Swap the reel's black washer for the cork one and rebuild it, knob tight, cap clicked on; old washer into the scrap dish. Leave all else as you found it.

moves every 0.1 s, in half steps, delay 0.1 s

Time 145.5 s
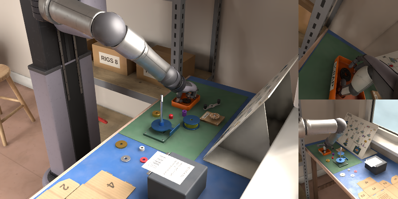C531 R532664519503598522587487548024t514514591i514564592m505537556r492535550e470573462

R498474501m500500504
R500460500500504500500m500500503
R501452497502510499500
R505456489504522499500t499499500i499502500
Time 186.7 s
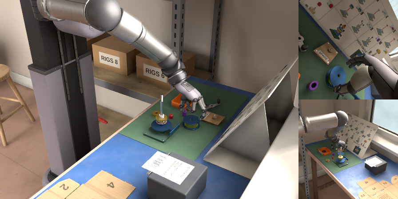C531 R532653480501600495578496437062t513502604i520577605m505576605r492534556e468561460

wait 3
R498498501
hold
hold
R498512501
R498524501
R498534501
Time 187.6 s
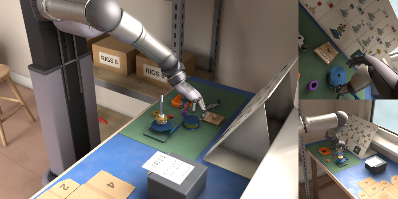C531 R532654480501600495578496437062t513502604i520577605m505576605r492534556e468562460

R498538501
R498534501
R498530501t500506500i500493500m500496500
R500520500t500507500m500495500
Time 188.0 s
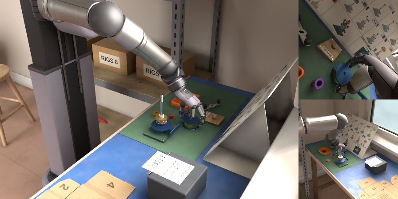C531 R532659480501600495578496437062t513502604i520577605m505576605r492534556e469566461

Ri500493500m500495500
R499504503t500506500i500494500m500495500
Rt500505500i500494500m500495500
Rt500505500m500495500
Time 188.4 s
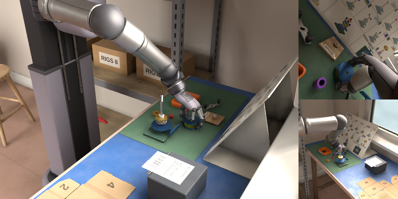C531 R532662480501600495578496437047t513509604i520568605m505570605r492534556e469568461

Rt500500501i500500501m500495500
Rt500499500m500495500
Rm500495500
R498488501t500504500i499497500m500499500
R497470499500496500500t500510499i499496499m500498499r500500498
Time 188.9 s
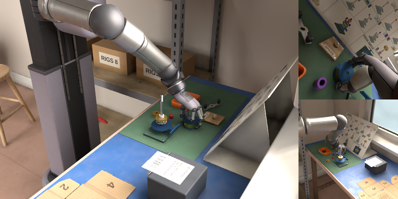C531 R532662480501600495578496437046t513508604i520568606m505565606r492534556e469568461

R492442498500488500500t501515499i499494499m500497499
R483412497500480500500t501513499m500495499r500500497e461430469
R474388494500474500500i500493500m500493499e445414463
R464376491500470500500m500493498r500500498e429406461
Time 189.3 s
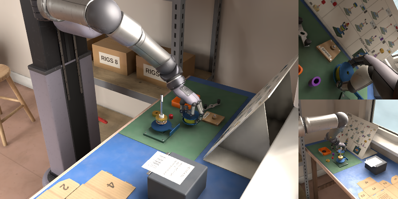C531 R531654479501600495581496442042t513512604i520567605m505566605r492534554e467561459

R455374487500468500500t500511499r500500498e416402463
R443378484498468501500e399406463
R428392477498468501500i499493499r500500498
R412414471498468501500
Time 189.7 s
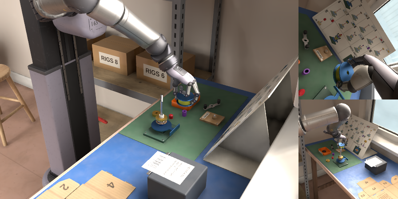C531 R524634477502600495590496456041t513512604i521567606m505565605r492534551e454546452

R406446470501470502500t501511499r500500498
R417476475501476502500
R440498483501482502500
Rr500501498
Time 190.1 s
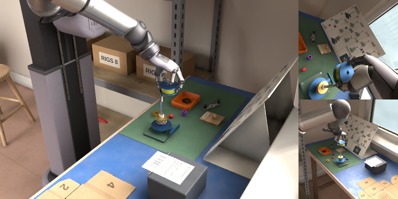C531 R510623472503600495596496472041t512512604i520566605m505565605r492534549e434538447

R487502499500496500500
hold
hold
Rr499501499
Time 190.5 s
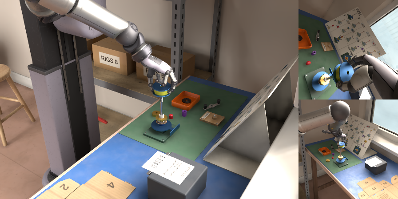C531 R506624471503600496597496476041t513512604i520566605m505565605r492535547e429538445

R500500500
R501504502494500499500
R501508502489500498500
R502510503
R501512504
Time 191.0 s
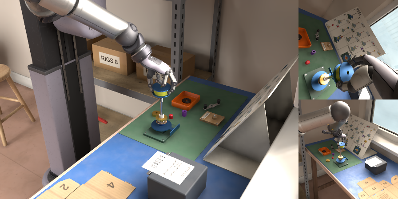C531 R506625470503600493597495476041t513512604i520566605m505565605r491536546e429539445

R499510503
R499510503
hold
R501504502
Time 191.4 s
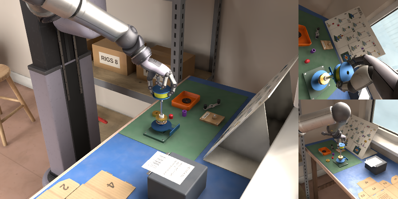C531 R506627471504600491597494476041t513512604i520566605m505565605r491536546e431540445

hold
hold
hold
R499514503
R499532503
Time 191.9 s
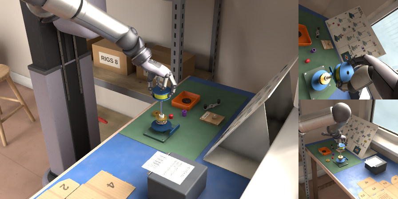C531 R506627470504600491597494476041t513512604i520566605m505565605r491536546e431541445

R501548502e516542489
R501558502
R501562502
R499562503
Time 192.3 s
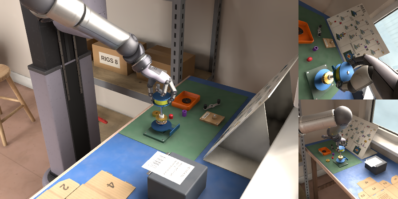C531 R506634471503600491597494476041t513512604i520566605m505565605r491536546e434546443

R501552502
R501540502t501509499i499495500m500496499
R501524502t500503500i500498500m500499500
Rt500499500i500501500m500501500
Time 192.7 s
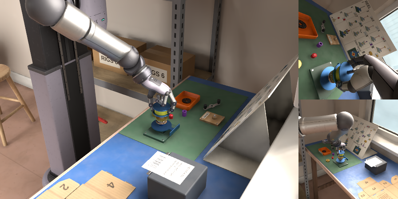C531 R506643471503600491597494476041t513512604i520566605m505564605r491536546e437553443

Rt500498500i500502500m500502500
Rt500497500i500503500m500503500
Rt500496500i500504500m500504500
Rt500492500i500508500m500509500r500499504
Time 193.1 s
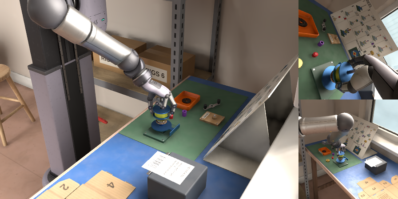C531 R506645471504600491597494476046t513509604i521569605m505567605r491536546e437554442

Ri499506500r500499505
Rt500497500r500500506
R499494503r501499505
R499482503
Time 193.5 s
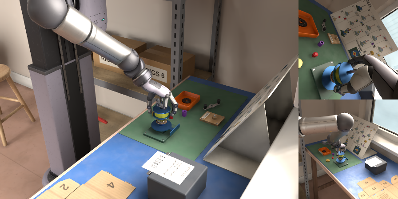C531 R506645471504600491597494476060t513502604i520576605m505575605r491535551e437554443

R499464503r500499503
R499440503
R499422503r500500501e467446506
R501422502
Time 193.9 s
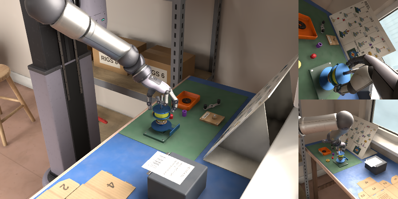C531 R506640471504600491597494476060t513503604i520576605m505575605r491534555e436550443

R499436503
R499460503
hold
R501492502
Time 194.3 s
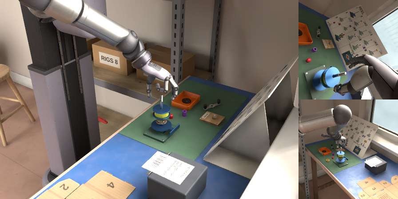C531 R506629471504600491597494476060t513503604i520576605m505575605r492534555e432543444

hold
hold
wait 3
Rt500498500i499502500m500494499
Rt500494500i497507500m499478491
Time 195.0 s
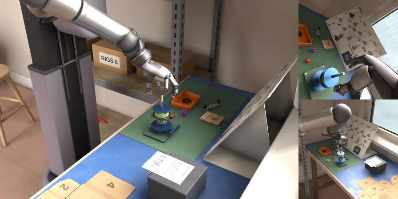C531 R506628471504600491597494476060t513503604i520576605m505575605r492534555e431542444

Rt500490500i495511499m499467475
Rt500489499i494511498m500469465
Rt500492499m501482470
hold
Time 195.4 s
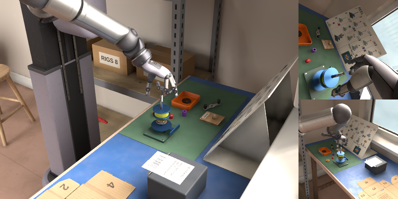C531 R506628471504600491597494476059t513493604i515586605m504543583r492534555e431542444

Rm500498493
Rm500500495
R503500505t500504501i500493501
R517506515503502498500t500509500i500485494
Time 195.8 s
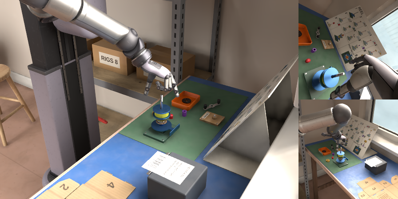C531 R506628471504600491597494476060t513490603i513589604m505536565r492534555e431542444

R534514528508504497500t500513495i500484489
R549522536512508496500t500513489i500488487
R557528543515508497500t500512487i501491492
R561532546517510496500t500511491i501490497
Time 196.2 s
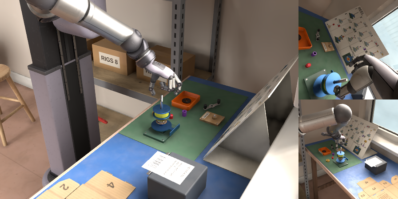C531 R510630474505600494596494474038t513503600i513571595m505537563r492534555e437544445

R560534548518510495500t501511495i501490499
R560534548518510495500t501510498i500495500e557548512
R559536547517510496500t500504499i500496500
R559536547515510494500t500501500
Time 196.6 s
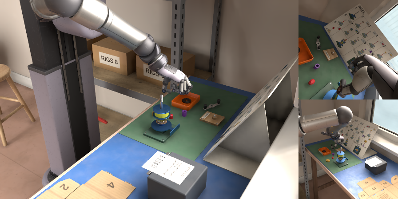C531 R520636481507600504595495468020t514516591i514560591m505537563r492534555e448549448

R559536547515510494500
R559536547517510493500t500502500
R559536547518510495500t500501500i500498500
R558538545517510496500t500503499i500496499m500500498r500500499
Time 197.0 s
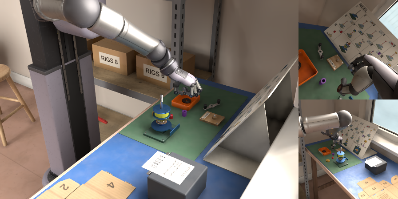C531 R530642489510599512593495463017t514518591i514558592m505537563r492534555e457557451

R558538545517510496500t500501500i500499500m500500499r500499500
R558538545515510494500t501502500i500501500m500500501r500500501
R559538547515510494500m500500501r500500501e539562536
R559538547518510495500
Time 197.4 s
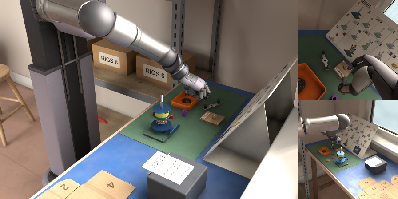C531 R540648496513597521590497457014t514520590i514557591m505537562r492533555e465565456

R558536545517510496500i500501500
R553534541515510494500
R545530537514510495500
R529520524
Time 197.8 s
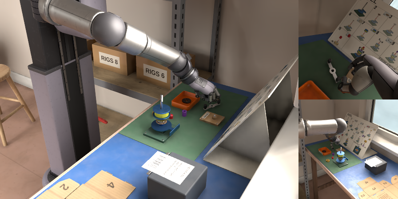C531 R550654504517594529588499452014t515521590i514558592m505537562r492534556e470574463

hold
hold
hold
hold
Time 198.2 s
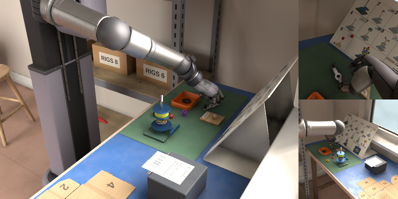C531 R553657506519593532586500449014t515521590i514558592m505537562r492534556e473578466

R506516513
R510532522
R510542522
R507542514
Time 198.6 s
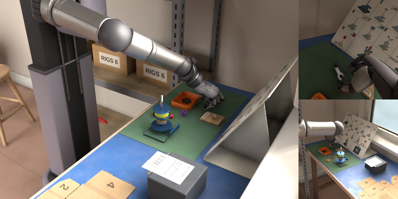C531 R554660508519593532586500449014t515521590i514558592m505537562r492534556e473579468

R502530506
Rt500504500i500496500
Rt500505500i500495500
hold
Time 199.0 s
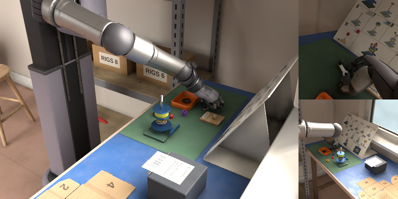C531 R555665509519593532586500449012t515523590i514557592m505537562r492534556e475583471

Ri501495500
Ri501495500
Rt500499500i500499500
Rt500501498i500497498m500500499r500500499
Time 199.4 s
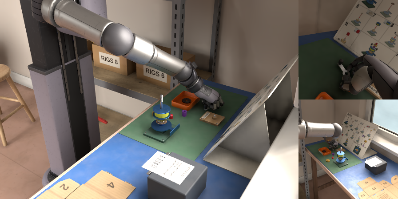C531 R555665509519593532586500449007t515525591i515553592m505537562r492534556e475584471

Rt501505497i501495496m500500497r500500497
Rt501508496i502492496
R497490499m500500497
R492474496500496500500t500509496i501491496m500500497r500500498
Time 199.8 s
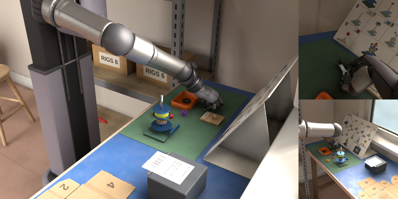C531 R555665509519593532586500449007t515525590i516552591m505537560r492534553e475584471

R479452483500492500500r500500498
R460430470500488500500m500500497r500500498e462444439
R442416455500484500500r500500498
R429408447500480500500
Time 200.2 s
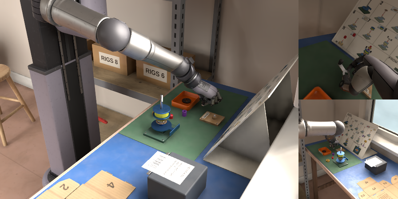C531 R551657506517593533588500453007t515525590i515552592m505537556r492534551e472578466

R423406441500478500500t501509496m500500498r500500498
R418408438500478500500
R414412436500478500500
R410418433500478500500m500501498r500501498
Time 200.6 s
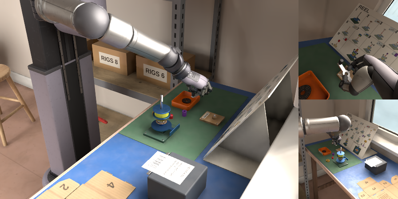C531 R539642496514593534593499464007t515525590i515552592m505537554r492534549e461564453

R408424430501478502500e396408462
R406432427501478502500e396404477
R403444426501478502500
R400458423500478500500r500501499
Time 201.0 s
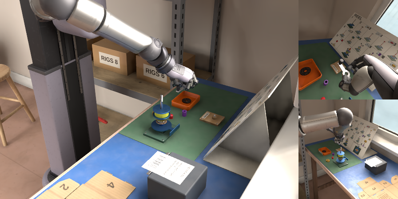C531 R523630484509593536597500476008t515525590i515552592m505538553r492535547e444550446

R408476430500482500500
R425492440500486500500
R446502457499490503500
hold
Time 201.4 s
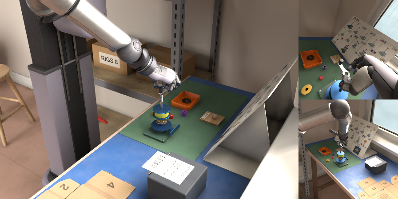C531 R509627474506593537599499485008t515525590i515552592m505538552r492536547e432537447

R486504490
R496502498500498500500
hold
hold
